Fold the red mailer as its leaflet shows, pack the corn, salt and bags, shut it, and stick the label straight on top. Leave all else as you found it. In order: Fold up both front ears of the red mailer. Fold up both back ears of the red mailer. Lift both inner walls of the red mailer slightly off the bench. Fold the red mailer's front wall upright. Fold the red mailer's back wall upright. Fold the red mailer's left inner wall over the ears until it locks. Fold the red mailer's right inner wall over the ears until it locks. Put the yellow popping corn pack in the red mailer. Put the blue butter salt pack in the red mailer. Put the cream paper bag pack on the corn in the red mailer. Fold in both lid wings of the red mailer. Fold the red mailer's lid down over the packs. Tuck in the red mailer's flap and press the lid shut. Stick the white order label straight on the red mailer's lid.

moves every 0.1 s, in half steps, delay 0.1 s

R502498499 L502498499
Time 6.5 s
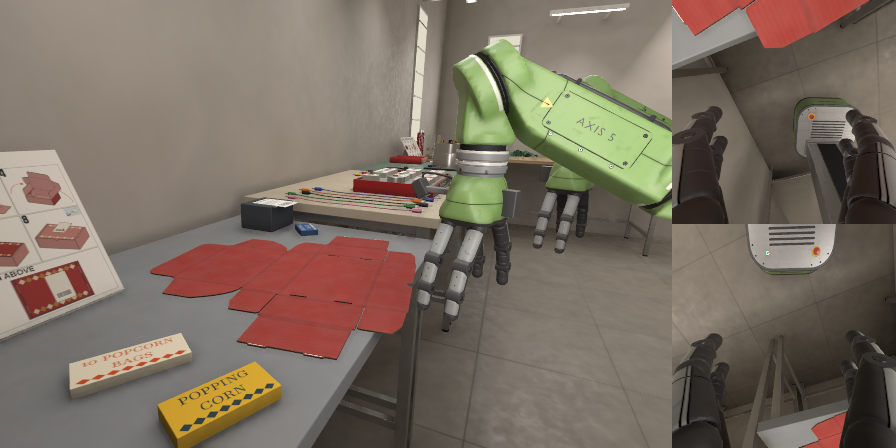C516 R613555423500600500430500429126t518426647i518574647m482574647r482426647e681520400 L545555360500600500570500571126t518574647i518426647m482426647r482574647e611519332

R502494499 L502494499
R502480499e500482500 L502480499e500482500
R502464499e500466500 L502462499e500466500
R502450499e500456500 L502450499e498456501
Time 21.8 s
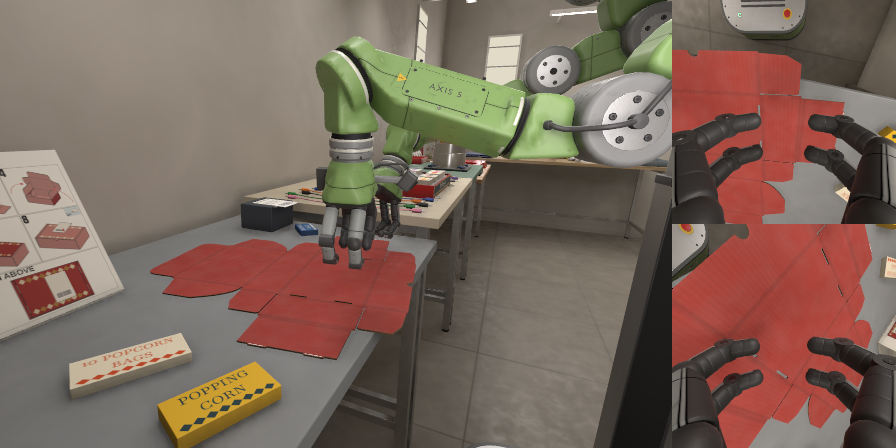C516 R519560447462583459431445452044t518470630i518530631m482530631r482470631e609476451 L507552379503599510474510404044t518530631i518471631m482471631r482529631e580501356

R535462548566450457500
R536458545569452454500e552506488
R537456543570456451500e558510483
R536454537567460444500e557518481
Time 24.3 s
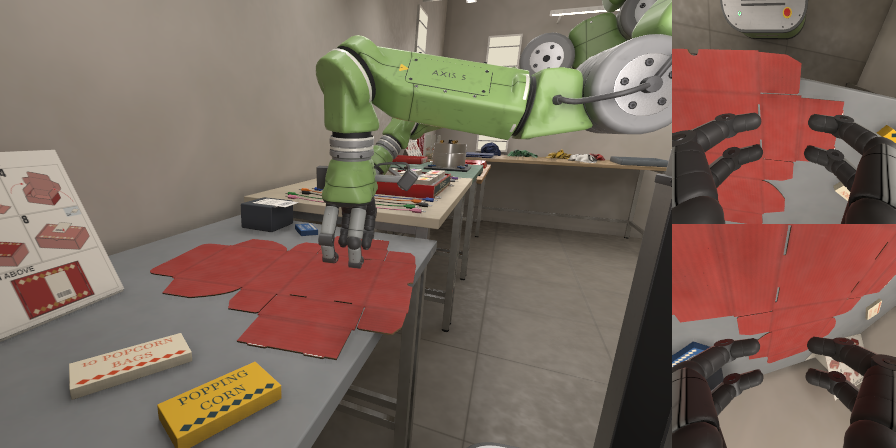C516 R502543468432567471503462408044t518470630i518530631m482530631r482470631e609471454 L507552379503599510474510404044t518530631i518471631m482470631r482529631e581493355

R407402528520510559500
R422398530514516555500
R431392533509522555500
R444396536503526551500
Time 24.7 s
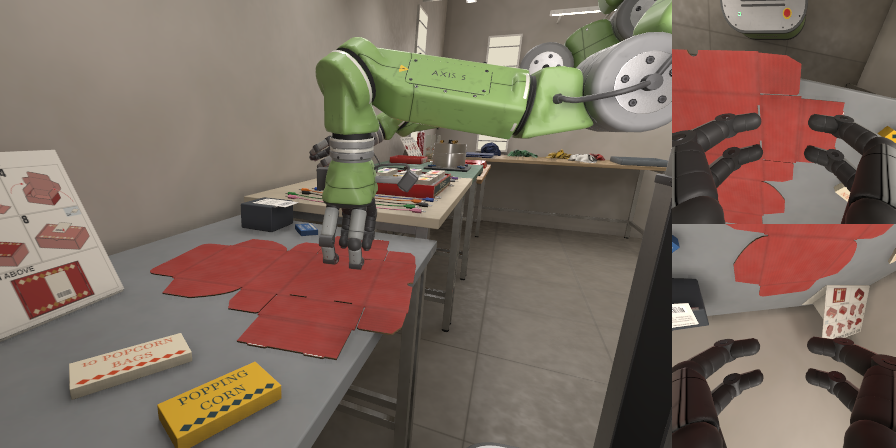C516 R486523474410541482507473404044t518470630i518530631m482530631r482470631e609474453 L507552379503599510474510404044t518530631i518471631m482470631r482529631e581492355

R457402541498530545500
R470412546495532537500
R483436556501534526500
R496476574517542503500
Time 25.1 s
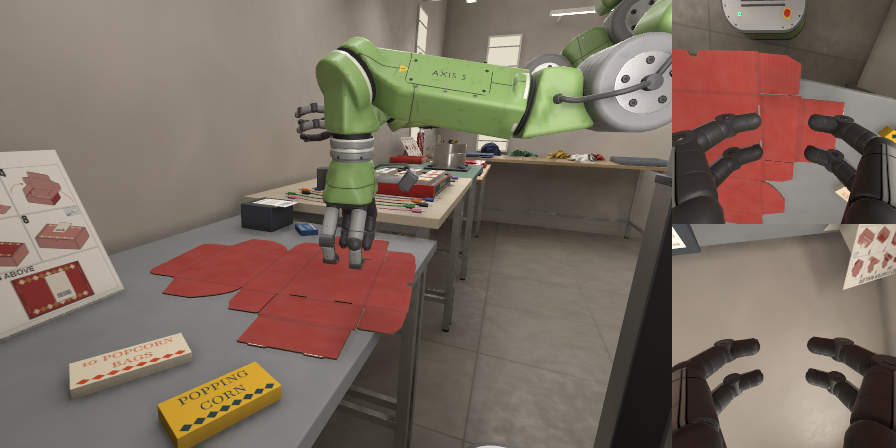C516 R476503483401513503494473404044t518470630i518530631m482530631r482470631e609480453 L507552379503599510474510404044t518530631i518471631m482470631r482529631e581492355

R509508588534550483500
R524512594542552472500
R539506592542554471500
R559508588534556467500e477438502
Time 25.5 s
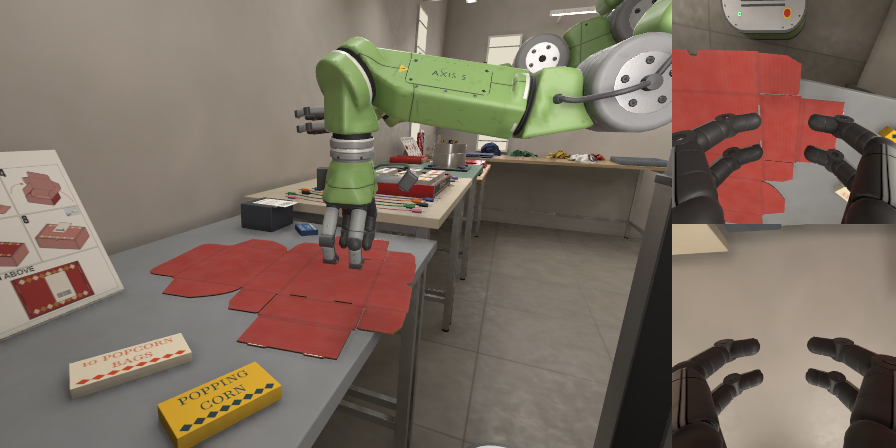C516 R479504503410518540460499409044t518470630i518530631m482530631r482470631e605470453 L507552379503599510474510404044t518530631i518471631m482470631r482529631e581492355

R573522581519556463500e487470499 Le498500501
R579556555496548460500e493488499
R581588525475538459500e496496500
R579602495463530455500
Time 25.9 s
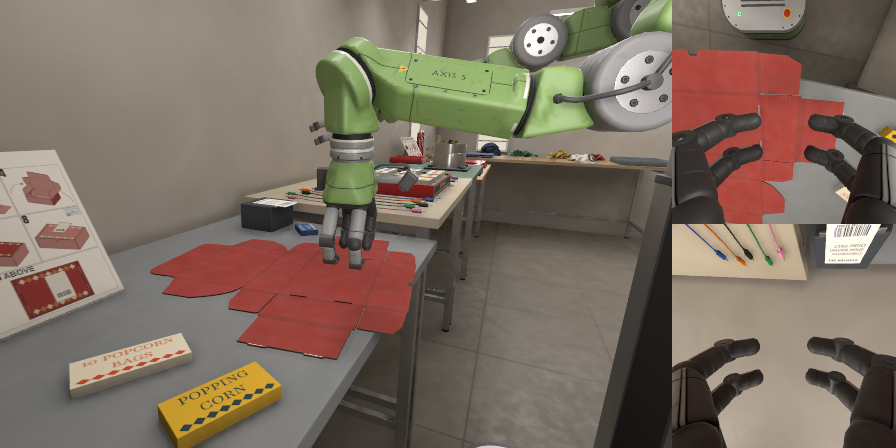C516 R494512519437535569433520429044t518470630i518530631m482530631r482470631e602462453 L507552379503599510474510404044t518530631i518471631m482470631r482529631e581492355

R577606470457520451500
R572600446454508450500e499510498
R567592429452498451500e502518499
R562580409450490452500e504522498 Le498498501
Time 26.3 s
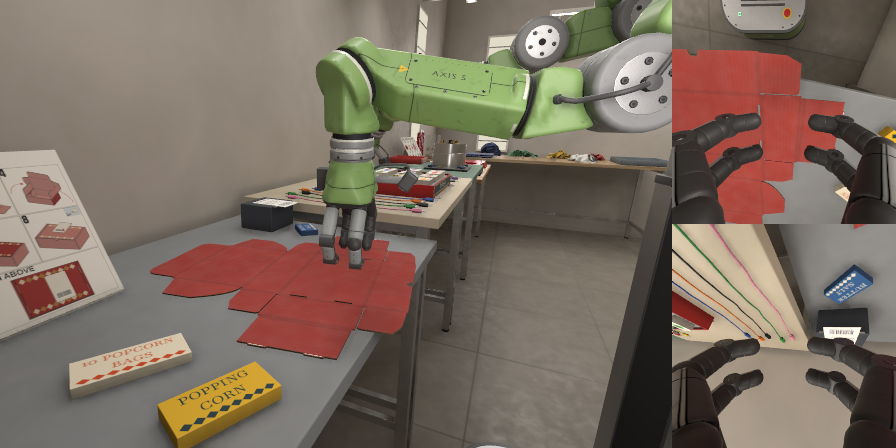C516 R510535511463572558432522430044t518470630i518530631m482530631r482470631e603463453 L507552379503599510474510404044t518530631i518471631m482470631r482529631e581492355

R558566395449480455500e502522499
R555554383446470458500e502524499
R555542377444464462500e500522500 Le500498500
R551520372442456467500e496514502
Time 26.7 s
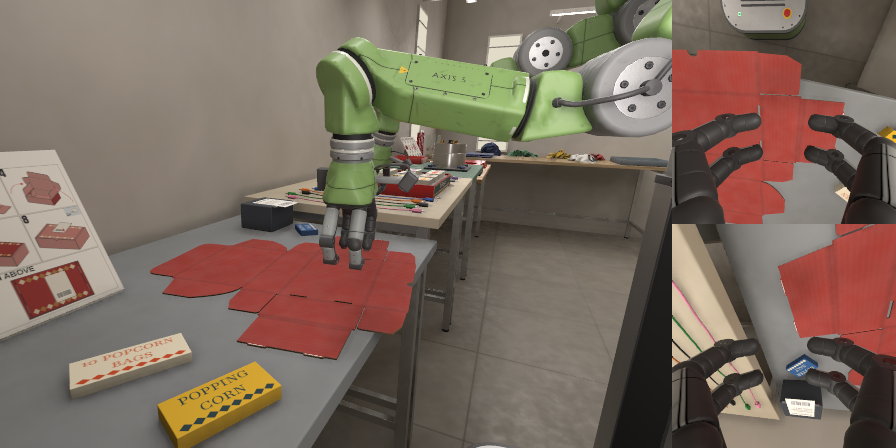C516 R523550487483596523451512414044t518470630i518530631m482530631r482470631e605468452 L507552379503599510474510404044t518530631i518471631m482470631r482529631e581494355

R545504384445454474500e493500503
R528502431465470485500
R509498476
hold
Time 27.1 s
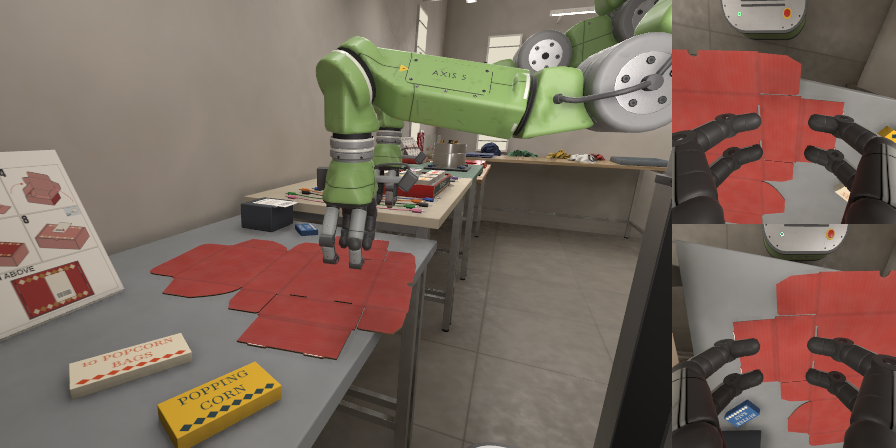C516 R530551467497600491475490404044t518470630i518530631m482530631r482470631e605469452 L507552379503599510474510404044t518530631i518471631m482470631r482529631e581492355

hold
hold
hold
R504502498
R504504500
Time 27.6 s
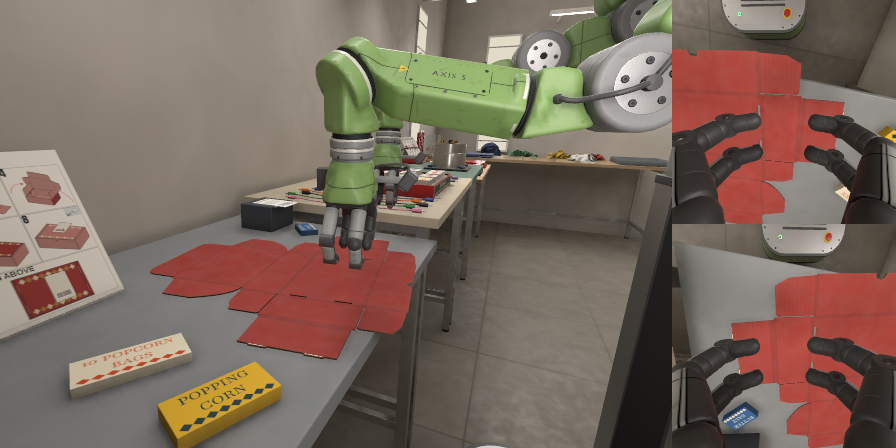C516 R530551467497599490475490404044t518470630i518530631m482530631r482470631e604469452 L507552379503599510474510404044t518530631i518471631m482470631r482529631e581492355

R504502500
hold
hold
R502504499
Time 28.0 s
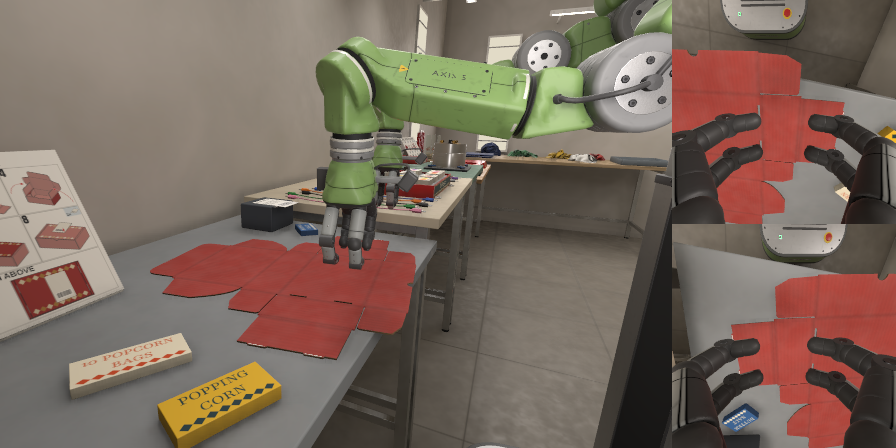C516 R531552467497599490475490404044t518470630i518530631m482530631r482470631e604470452 L507552379503599510474510404044t518530631i518471631m482470631r482529631e581492355

L502498499
R502500499e500506500 Le498508501
Re502510499 Le498514501
Re502514499 Le496518500
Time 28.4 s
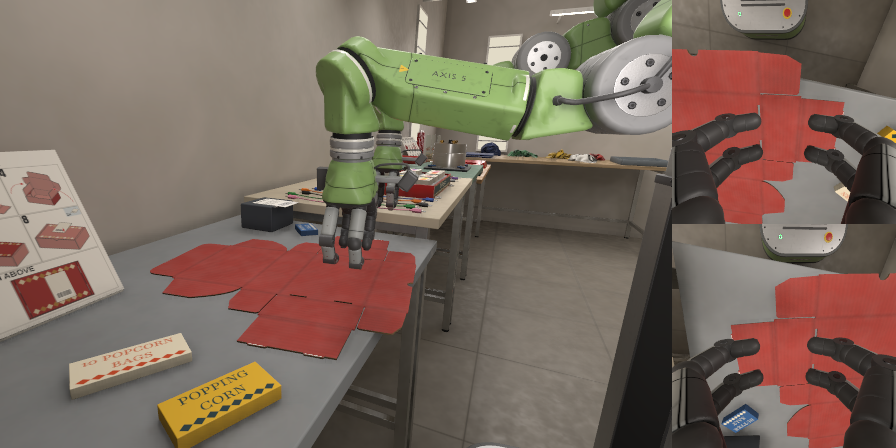C516 R531552467497599490475490404044t518470630i518530631m482530631r482470631e604470452 L507552379503599510474510404044t518530631i518471631m482470631r482529631e581493355

R502496499e503516501 Le496518500
Re503516501 Le496518500
Re503518501 Le496514500
Re501516502 L502498499e496512500
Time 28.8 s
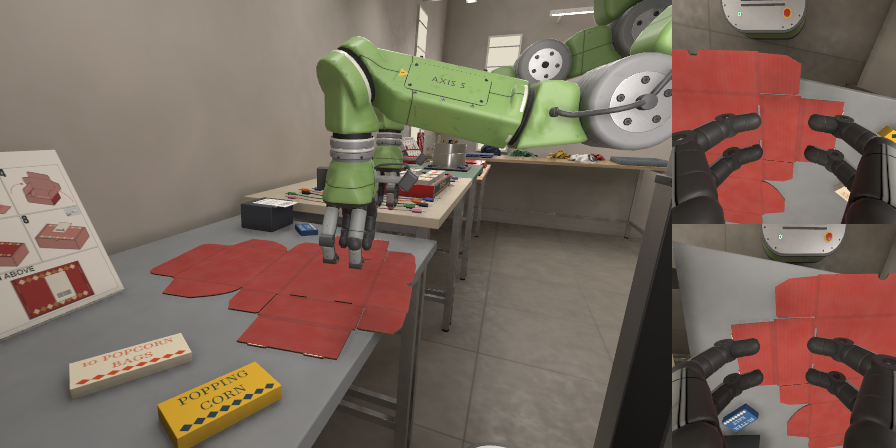C516 R531552467497599490475490404044t518470630i518530631m482530631r482470631e605473452 L507552379503599510474510404044t518530631i518471631m482470631r482529631e581497355

Re500516500 Le496510500
Re500514500 Le496510500
Re500514500 Le496508500
Re500512500 Le496508500
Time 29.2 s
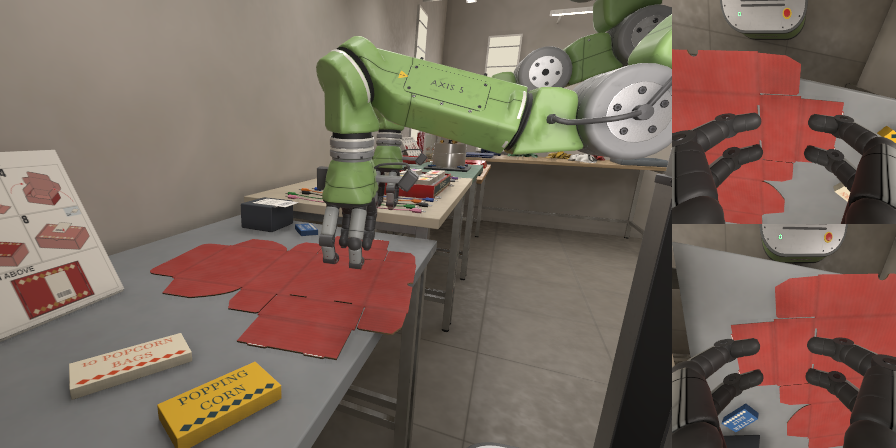C516 R531552467497599490475490404044t518470630i518530631m482530631r482470631e606477452 L507552379503599510474510404044t518530631i518471631m482470631r482529631e580499355

Re500512500 Le497506499
Re500510500 Le497506499
Re500510500 Le497506499
Re500510500 Le496506500
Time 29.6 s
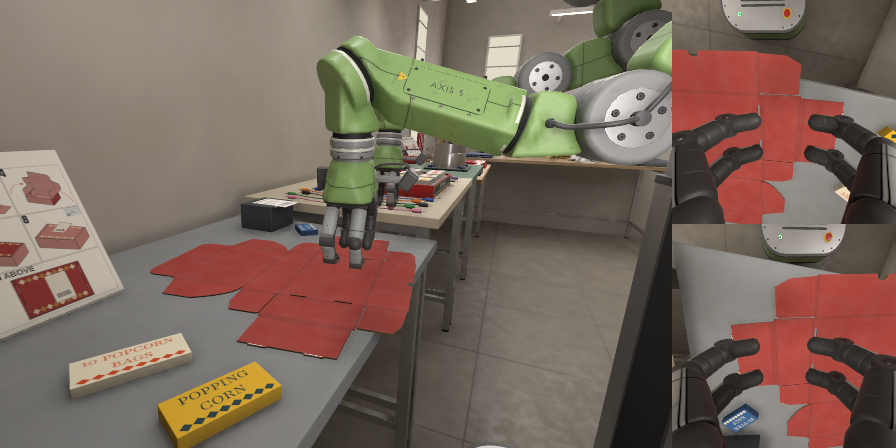C516 R531552467497599490475490404044t518470630i518530631m482530631r482470631e606479452 L507552379503599510474510404044t518530631i518471631m482470631r482529631e580501356

Re498508501 Le496504500
Re498512501 Le498510501
Re500512500 Le496508500
Re498514501
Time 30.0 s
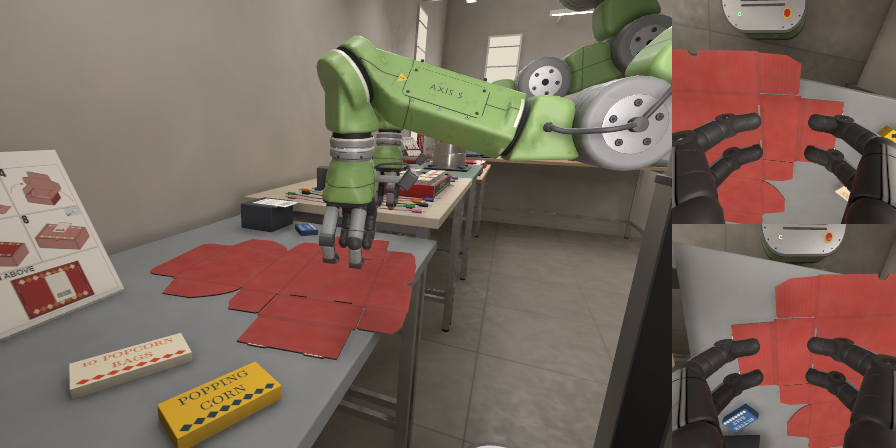C516 R531552467497599490474490404044t518470630i518530631m482530631r482470631e607482452 L507552379503599510474510404044t518530631i518471631m482470631r482529631e580503356

hold
hold
hold
hold
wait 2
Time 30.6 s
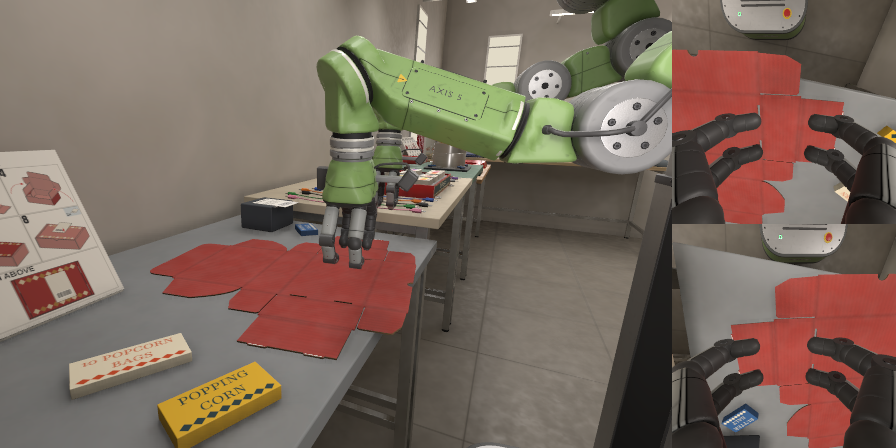C516 R531552467497599490475490404044t518470630i518530631m482530631r482470631e607483452 L507552379503599510474510404044t518530631i518471631m482470631r482529631e580503356

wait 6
R502498499 L503498501
hold
hold
hold
Re500512500 Le498498501
hold
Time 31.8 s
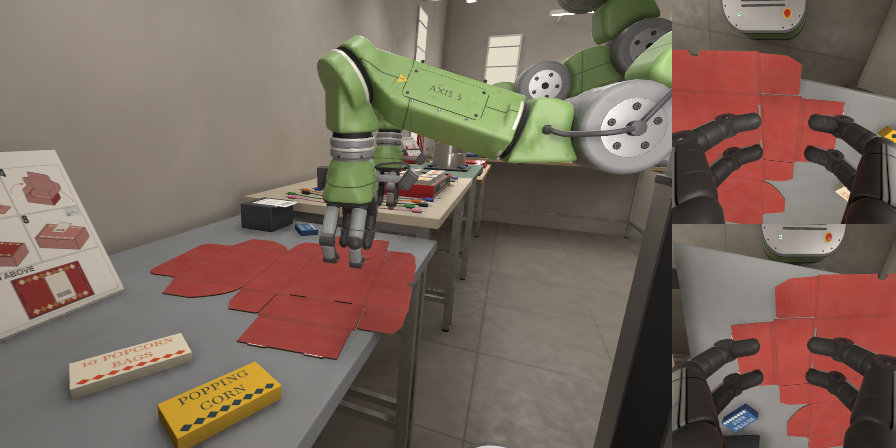C516 R531552467497599490475490404044t518470630i518530631m482530631r482470631e607483452 L507552379503599510474510404044t518530631i518471631m482470631r482529631e580503356

hold
hold
hold
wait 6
R503542497502500510500t500505500i500495500m500495500r500505500e517534495 L503542497502500510500t500497500i500502500m500502500r500498500e498498501
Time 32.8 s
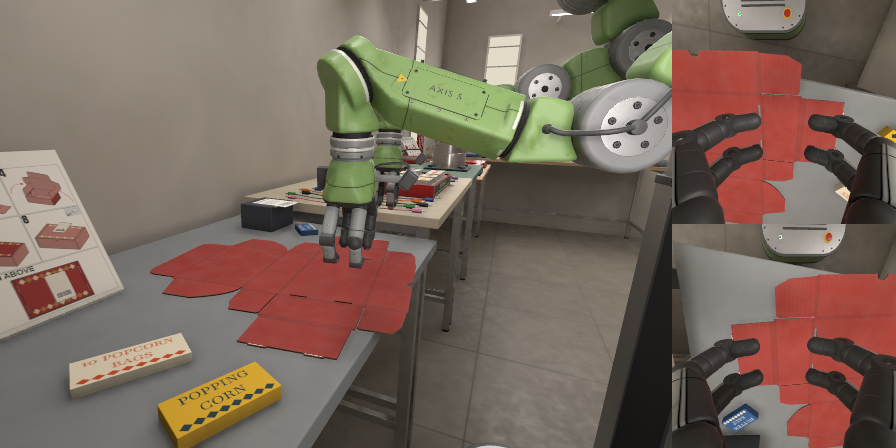C516 R531552467497599490475490404044t518470630i518530631m482530631r482470631e607484452 L507552379503599510474510404044t518530631i518471631m482470631r482529631e580503356

R505584491505500517500t500506499i500492498m500492498r500508498 L504584494505500517500t500494499i500507498m500507498r500493498
R509600490505502517500t500502500i500498500m500498500r500502500 L507600490504500520500t500497500i500502500m500502500r500498500
R505590491505502515500t500501500i500496499m500496499r500504499 L504592494504500518500t500497499i500505499m500505499r500495499
R505578496503500512500t500507497i500488495m500488495r500512495 L503580497503500512500t500492497i500512495m500512495r500488495
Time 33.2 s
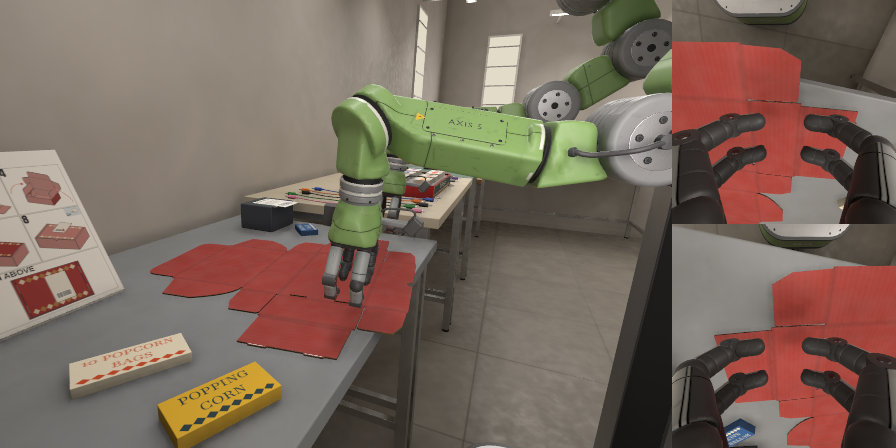C516 R531568466487599493475490404034t518474630i518525630m482525630r482475630e612492450 L507568378493599513473510404035t518526630i518474630m482474630r482526630e586506354

R502560499t500499500i500499500m500499500r500501500 L501562497t500501500i500501500m500501500r500499500
R502542499t500499501i500503502m500503502r500497502 L502542499t500497499i500507498m500507498r500493498
R502526499 L502524499t500504502i500494503m500494503r500506503
L503512501
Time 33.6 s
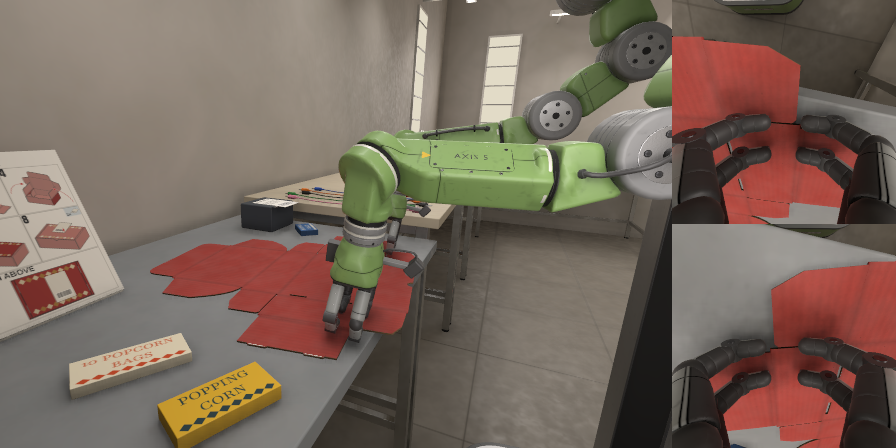C516 R531579466484598494475490404029t518477628i518522629m482523630r482477630e613497450 L507579378490599514473510404025t518522628i518481628m482481628r482519628e589510353

R504512498t500498503i500503502 L504510500t500504504i500494503
Rt500497503i500504502 Lt500505504i500494503
Rt500497504 Lt500505505i500494503r500502501
Rt500496504i500505503 L504510500t500506505i500493503
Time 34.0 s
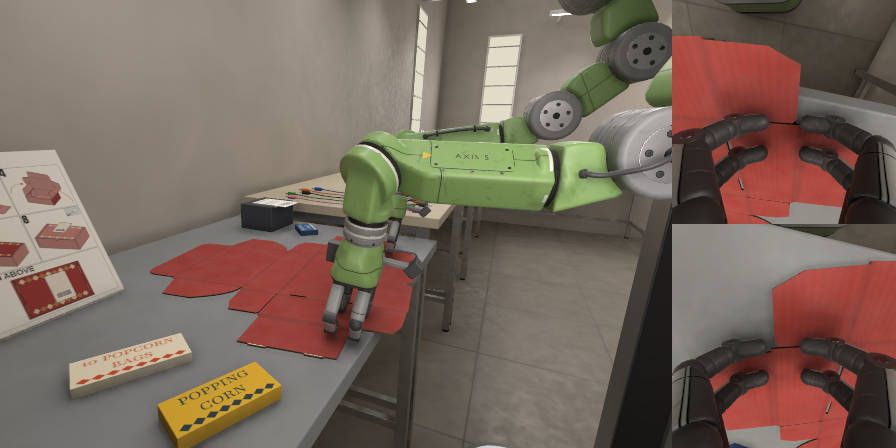C516 R531579466484598494475490404029t518477628i518523629m482525631r482476630e612497450 L507579378489598513473510404028t518522628i518478629m482476630r482524630e588510353

R506506495t500496505r500498500 L507504501r500502501
R508500492t500495505i500505503r500499500 L510500502t500507505i500494503r500501500
R506502489t500495504i500504502 L511500504
R504504485 L510502509i500499501
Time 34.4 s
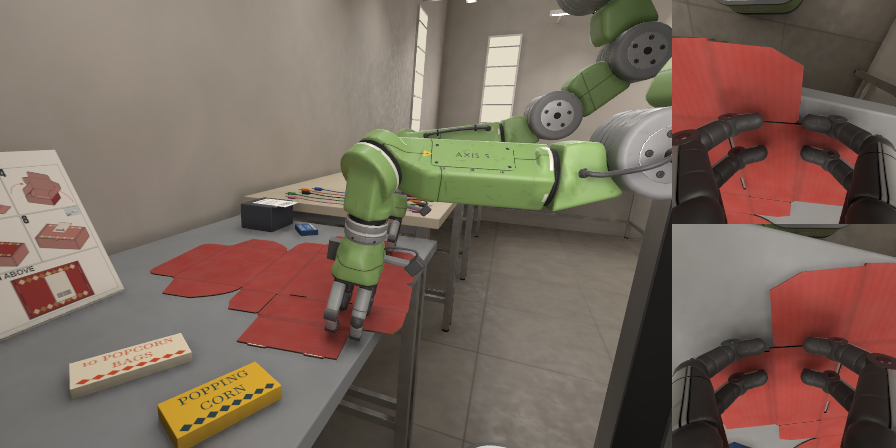C516 R531579465484598494476490404035t518475631i518527632m482525631r482475631e613497450 L508579379489599513473510404037t518525631i518472632m482476630r482525631e589510353

R503506481i500499499 L510504513i500503499
R501506482i500498499 L509504516
R501506487t500500502 Lt500500501
Ri500498499 L505504506i500502499
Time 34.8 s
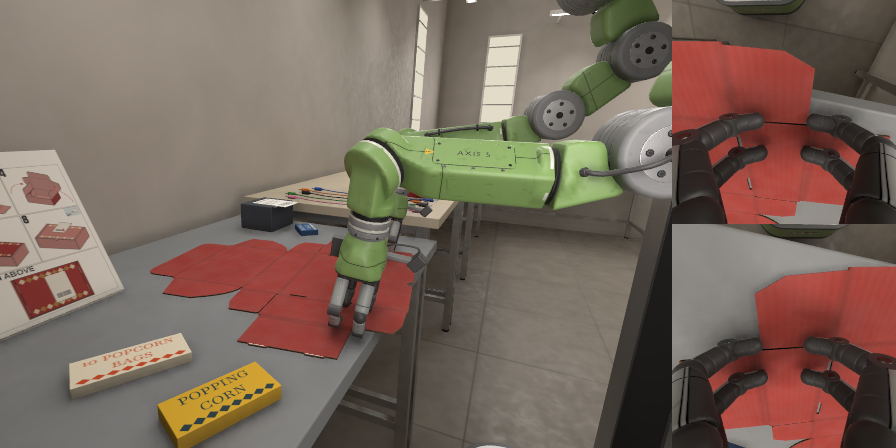C516 R531578462484599495476491403038t518472632i518526631m482525631r482475631e613497449 L509578381489599513473510404040t518529632i518474631m482475630r482525631e589509354

R503500497494500501500t500502501 L503500503506500499500t500498500
R503492497490500502500t500503501 L503490503510502498500t500496500
R502480495488500503500t500504500 L504478505510502498500t500495500
R500466491491500504500t500505498 L505466506510500498500t500494499
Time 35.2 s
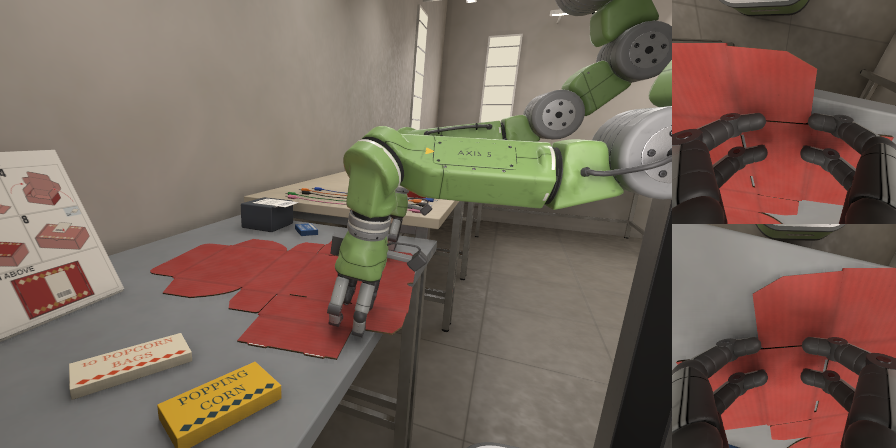C516 R531577462483598491476487404038t518470634i518525630m482525631r482475631e614497449 L509577381490598517472514405040t518531633i518475631m482475630r482525631e590509353

R500458485493500503500t500507497 L508458514508500499500t500492497
R498454475493500503500t500508496 L510454522505500498500t500491496
R494458468t500510495 L510458533505500498500t500489496
R493468466t500503498i500499500m500498500r500501500 L511468535504500498500t500498498i500501500m500501500r500499500
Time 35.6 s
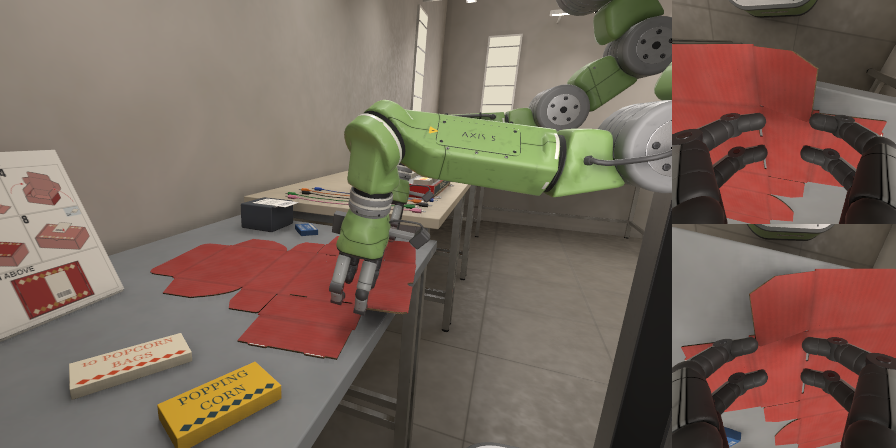C516 R530568459481597486477482404041t518468633i518525630m482525631r482475631e615494449 L510568384491597521471517406040t518531633i518475631m482475630r482525631e590508353

R497492479t500503499i500495498m500495498r500505498 L507490521t500498499i500505498m500505498r500495498
R503514497m500494498r500506498 L503514501t500498500i500506498r500494498
R506524508496502500500t500503500i500498499m500498499r500502499 L500524489504498498500t500497500i500502499m500502499r500498499
R505528511494500501500t500503500i500505501m500506501r500495501 L499526487506500499500t500498500i500494501m500494501r500505501
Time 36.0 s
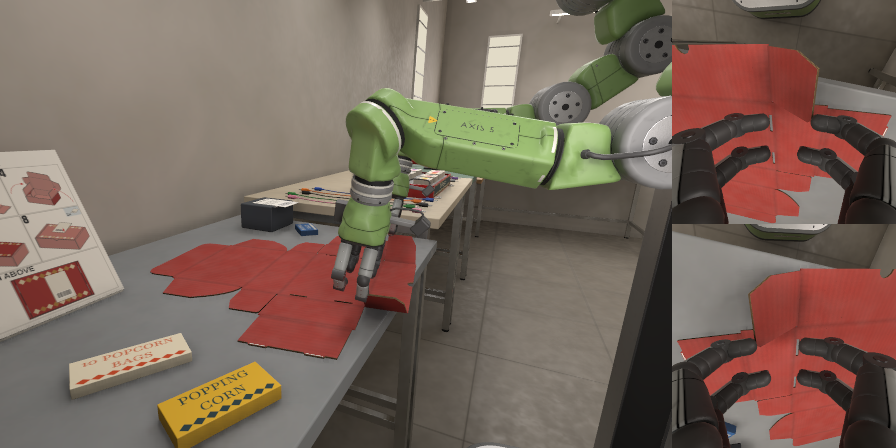C516 R530566457482597486477482404038t518467631i518521629m482520629r482479629e615493449 L510566386492597521471518406037t518533631i518479629m482479629r482521629e590507353

R508528512494500501500t500501500i500511502m500512502r500489502 L499526487508500499500t500500501i500489502m500489502r500511502
R508520512495502502500t500503499i500509501m500509501r500491501 L500522485t500497499i500491501m500491501r500508501
R508504518t500499503i500510505m500510505r500490505 L498504481t500501504i500490505m500490506r500510505
R510486522 L497486477503500501500
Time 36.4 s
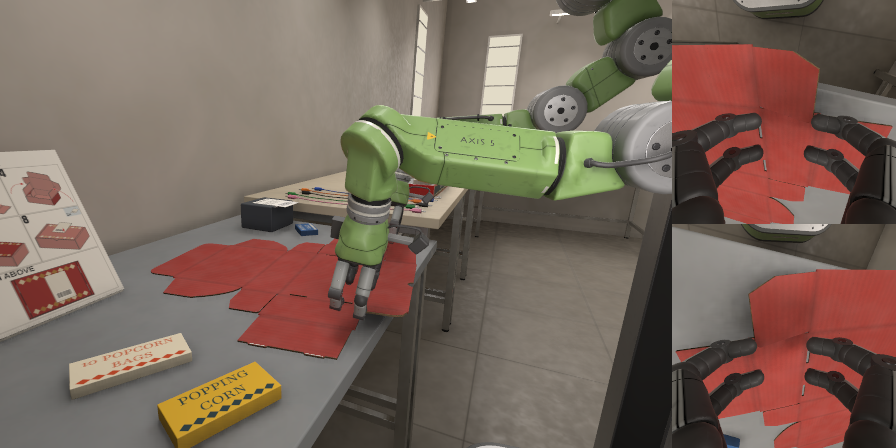C516 R531571460481597482477478405046t518468631i518530630m482530631r482470631e615495449 L510571383493597525471522407046t518532631i518470631m482470630r482530631e590508353

R508486514498500501500 L499486483t500503503
R504494505 Lt500501500m500499501
hold
hold
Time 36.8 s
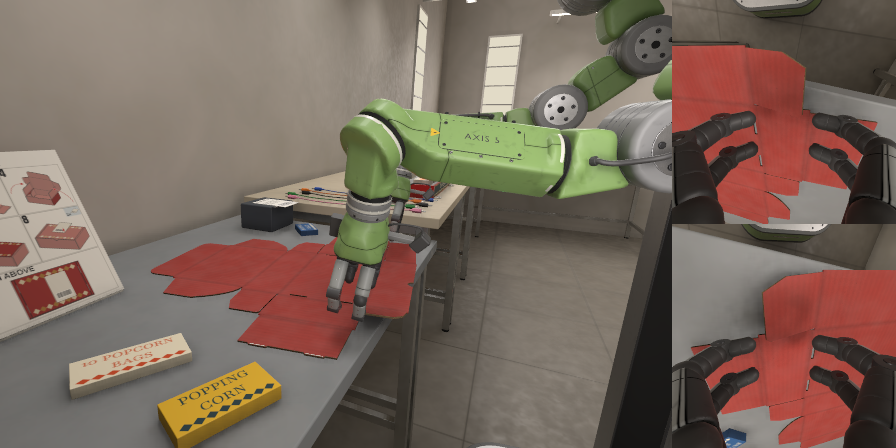C516 R532569463481596482477477405054t518466635i518535635m482535635r482465635e615494449 L509569380493596526471522407054t518535635i518464635m482465636r482535635e590508353

Rt500499500 Lt500501501
hold
R502496499
R502494499
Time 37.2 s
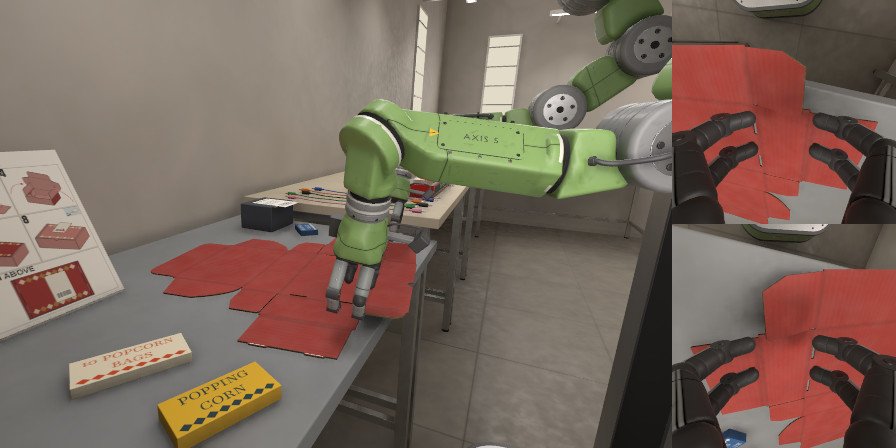C516 R532569463481596482477477405054t518465635i518535635m482535635r482465635e615494449 L509569380493596525471522407055t518535635i518464635m482465635r482535635e590508353

L502498499
hold
hold
R503516501 L502518499
R503534503 L502534499
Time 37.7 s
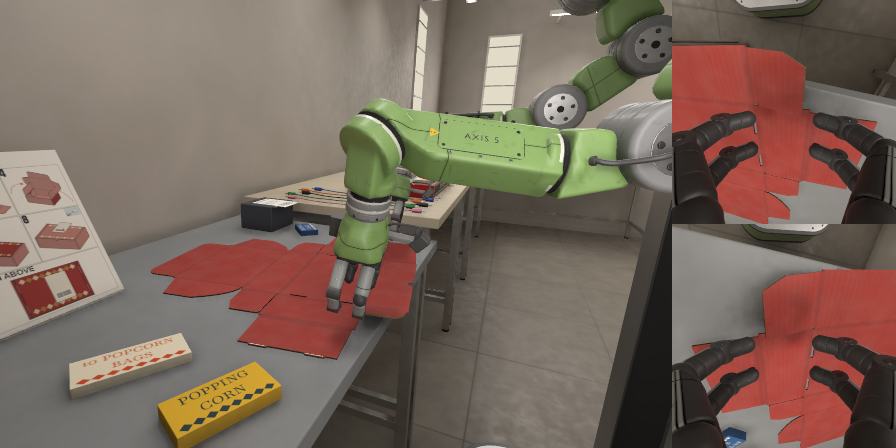C516 R532568463481596482477477405054t518465635i518535635m482535635r482465635e615494449 L509569380493596525471522407055t518536635i518464635m482465635r482535635e590508353

R503536497 L504534505
R500524489 L505524511
R494512476 L509514525
R492502466t500502498i500498497m500498497r500502497 L513502534t500498498i500503497m500502497r500498497
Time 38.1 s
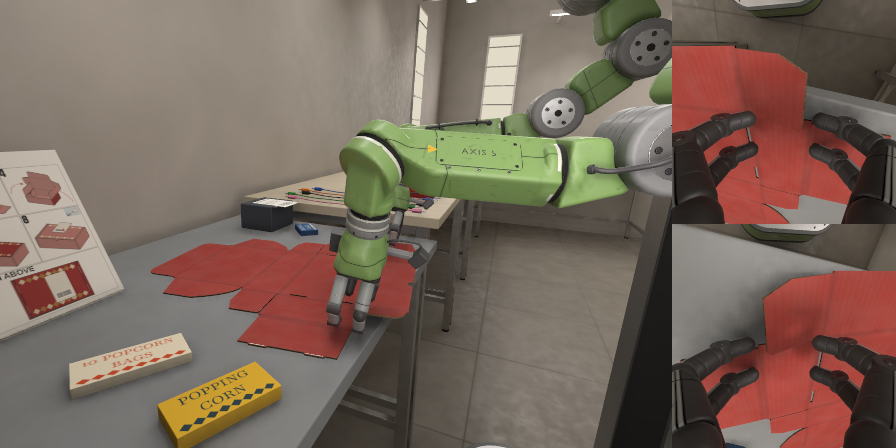C516 R532575462481596482477477405054t518465635i518535635m482535635r482465635e615496450 L509575381493596525471522407055t518536635i518464635m482465635r482535635e590509353

R492484468t500502500i500497500m500497500r500503500 L511484530502500499500t500498499i500503499m500503499r500497499
R495470474496500502500t500506499i500490498m500491498r500509498 L507470525504500498500t500493498i500510498m500509498r500490498
R493464475493498503500t500504497i500496497m500497497r500504497 L507464525506500499500t500486495i500519494m500519494r500480494
R493466470490498502500t500500499m500498497 L509464529510502498500t500485494i500522492m500522492r500478492
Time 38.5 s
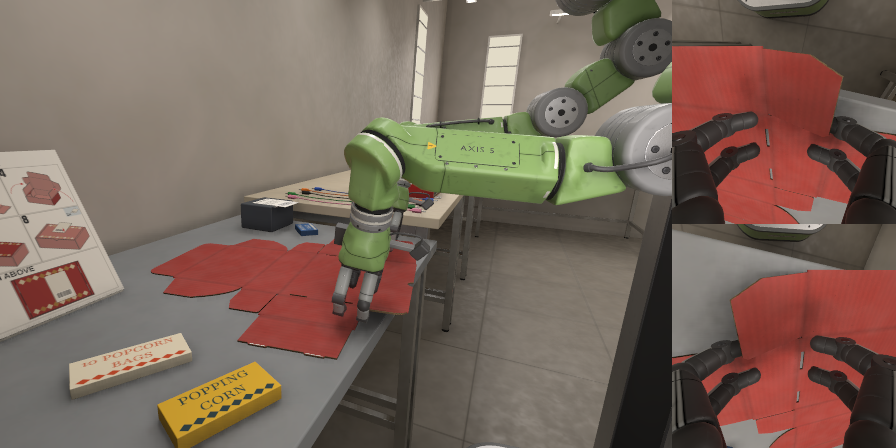C516 R530572456481596481477477405049t518467634i518532634m482532634r482468634e615495449 L511573387493596526471523407049t518533634i518468633m482468634r482532633e590508353

R491470465490498502500t500496502i500499498m500500498r500500498 L511470535510502498500t500485493i500521490m500522490r500479490
R490476458492498501500t500500501i500494498m500493498r500506498 L512476541510502498500t500493498i500510496m500510496r500490496
R490488454492500501500t500509498i500485495m500484494r500515495 L514488546507502497500t500499499i500499500m500499500r500501500
R488498453493500503500t500520493i500477490m500477489r500523490 L515498548505500498500t500506502i500488505m500487505r500513505
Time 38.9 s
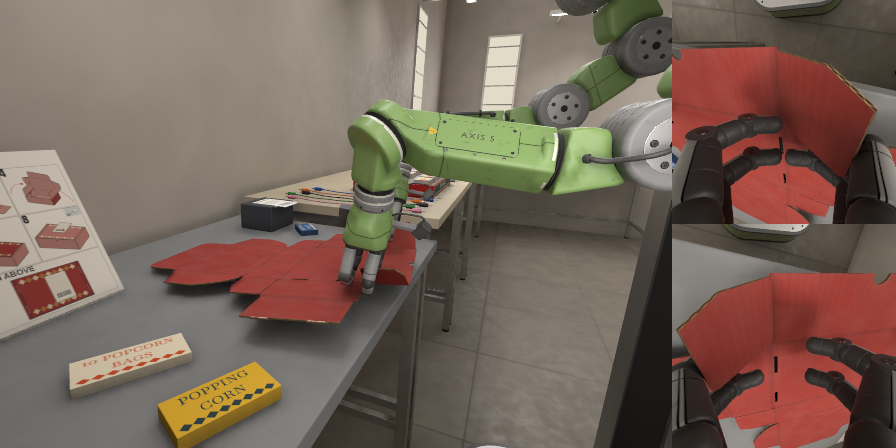C516 R528566448480595475479471407047t518464635i518528630m482528631r482472630e615494449 L513567395495594533470530409009t518517628i518492624m482492625r482508624e591507353

R489510455493500503500t500519492i500480489m500480489r500521489 L513510544508500499500t500509503i500482506m500482506r500518506
R490518458492498501500t500501499i500511505m500512505r500489505 L513518540510500498500t500507502m500485504r500515505
R492524468488498503500t500492502i500519509 L511522530512502497500i500491502r500510502
R495524478489498505500t500489503i500519508m500518508r500482508 L508524523512502497500t500502500
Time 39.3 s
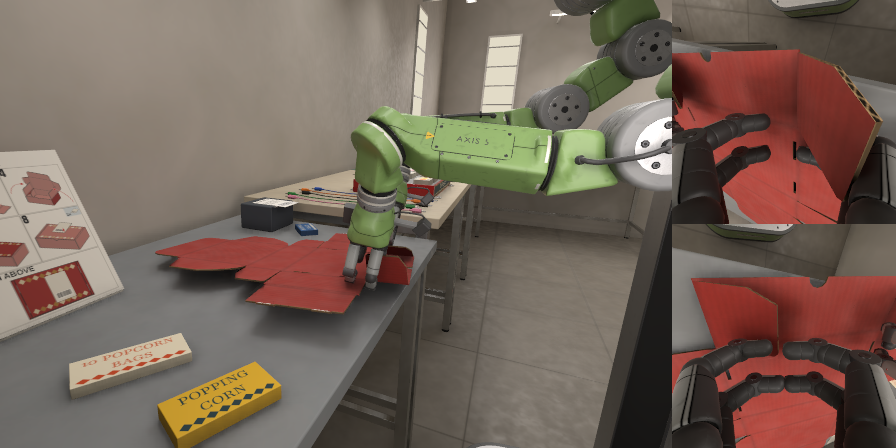C516 R525568439479593470480466408011t518482628i518509622m482509622r482491623e614494448 L516568404497593538471535411034t518527631i518477630m482477630r482523630e590508354

R500526485t500493502i500508502 L504526514r500501500
R500526491500500500500 L504526509500500500500
R500518496 L504518505t500499499
R503512497 L503506503
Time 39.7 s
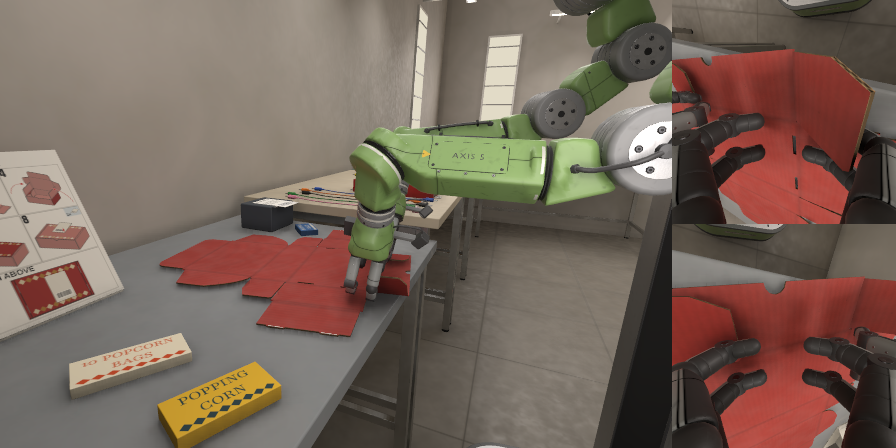C516 R524573435477591466481462410039t518471630i518527631m482526630r482474631e612496448 L517575408499591542470539413040t518530632i518473630m482473631r482527631e589509355

R503512497t500499501 L501502502498500501500t500498499
R503510497t500497501i500502500m500502500r500498500 L500498500t500499499i500498500m500498500r500502500
R504492498 L500478500
R504470500t500498501m500502500r500498500 L499458498i500498500
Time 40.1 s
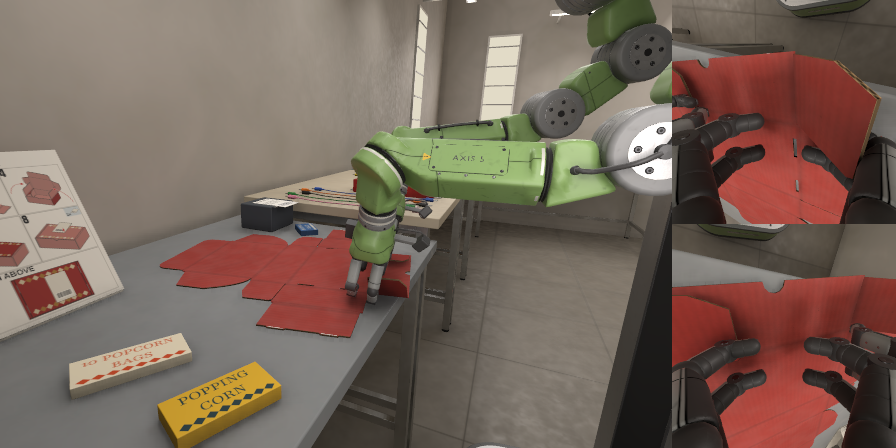C516 R524573435478592467481463409040t518470630i518527631m482527630r482473631e612496448 L517575408498591541470539413040t518530631i518473631m482473631r482527631e589509355

R504456509504502500500 L499448492493498503500
R508454518514502498500t500501500 L498456481485496505500
R512468532522504495500 L494470468476496506500
R511484545526504490500i500498500m500498500r500502500 L486484454472496506500t500498500
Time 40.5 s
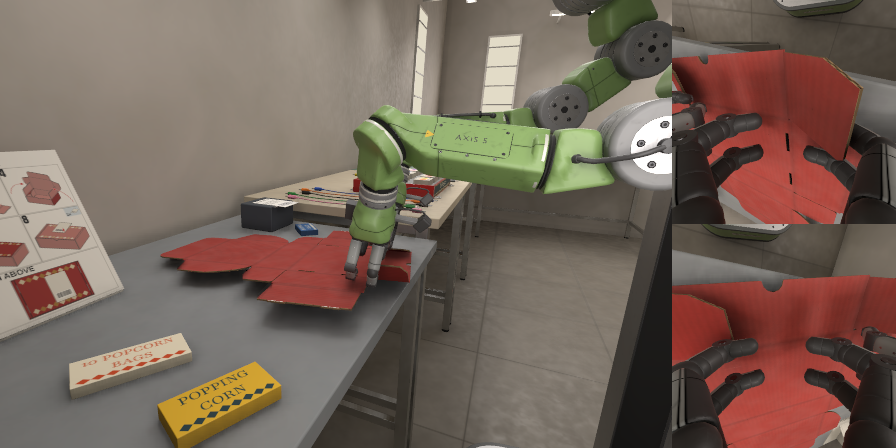C516 R525566437478593472480467408044t518469631i518529631m482529630r482471631e614494448 L516566406496593536471533410042t518529630i518471631m482471631r482529631e590507354

R498494555520502480500t500503499 L470494452473498492500t500496500i500504499m500504499r500496499
R484498562509500472500i500497500m500497500r500504500 L454498457478500479500t500494498i500508497m500508497r500492497
R462502567503500472500t500503500i500499500m500499500r500501500 L433502462483500477500t500491496i500515494m500515494r500485494
R445508568501500478500t500504499i500495498m500495498r500506498 L418508469486500482500t500500501i500501501m500501501r500500501
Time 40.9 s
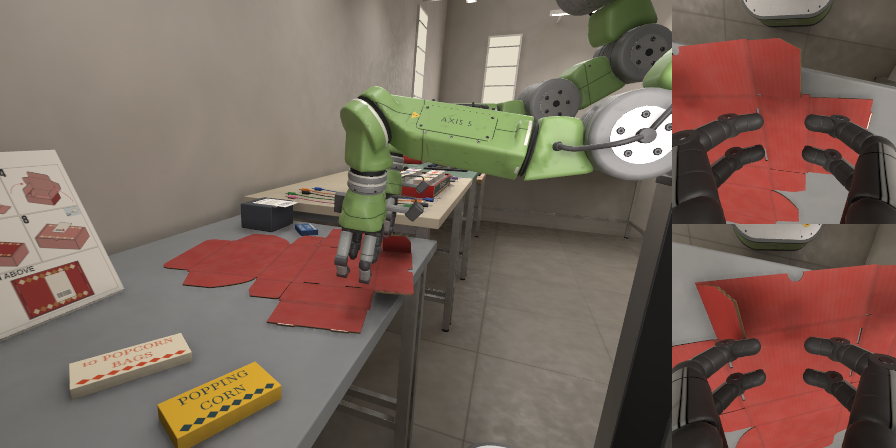C516 R525564448491598485475483405039t518472630i518527631m482527630r482473631e606491449 L511564396500598518473518405035t518526630i518474630m482474630r482525630e582504357

R437512570503500481500t500507497i500488495m500488495r500512495 L411510472487500486500t500501501i500501501m500502501r500499501
R436512568503500483500t500511496i500483493m500483493r500516493 L410512474490500487500t500504503i500493504m500493504r500507504
R436512563503500488500t500499501i500501501m500501501r500498501 L414516479491500491500
R436518559503500492500i500509504m500509504r500491504 L418522484493500494500m500496501
